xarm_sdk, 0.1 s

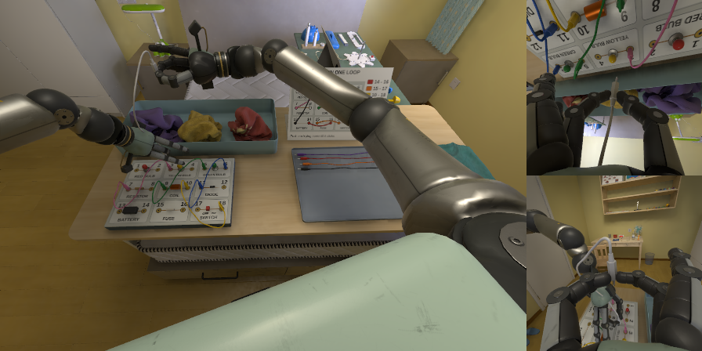R 685 69 422, 7 100 1, 100 -7 0, 5, tips 0 -13 129, 23 82 143, 0 9 130, -23 92 138. L 685 153 170, 38 -32 -87, 62 79 -2, 4, tips 0 11 144, 23 -87 141, 0 -11 146, -23 -87 141. Base. Head -19 54. Camera 126 -22 684, 55 -19 -81, -32 -95 0
right.set_servo_cartesian([685.4, 69.0, 422.1, -6.9, -89.6, -87.1])
right.set_gripper_position(33)
right.move_thumb(0.0, -13.3, 128.8)
right.move_index(23.0, 82.0, 143.4)
right.move_middle(0.0, 9.4, 130.0)
right.move_ring(-23.0, 91.7, 138.1)
left.set_servo_cartesian([685.1, 153.1, 169.8, -178.7, 30.0, 142.7])
left.set_gripper_position(26)
left.move_thumb(0.0, 11.0, 144.0)
left.move_index(23.0, -86.9, 140.9)
left.move_middle(0.0, -10.5, 146.4)
left.move_ring(-23.0, -86.7, 141.2)
base.move(0.0, 0.0, 0.0)
head.move(-18.5, 54.1)

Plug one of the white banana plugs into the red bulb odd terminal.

right.set_servo_cartesian([692.2, 81.9, 370.0, -5.4, -89.6, -88.8])
right.set_gripper_position(0)
right.move_thumb(0.0, -10.5, 127.2)
right.move_index(23.0, 81.7, 143.5)
right.move_middle(0.0, 3.7, 126.3)
right.move_ring(-23.0, 90.9, 139.1)
left.set_servo_cartesian([708.4, 210.3, 162.7, -177.1, 31.0, 139.4])
left.set_gripper_position(0)
left.move_thumb(0.0, -10.6, 132.0)
left.move_index(23.0, -81.9, 143.9)
left.move_middle(0.0, 23.1, 124.9)
left.move_ring(-23.0, -83.0, 143.3)
base.move(0.1, 0.0, 0.0)
head.move(-18.4, 54.1)
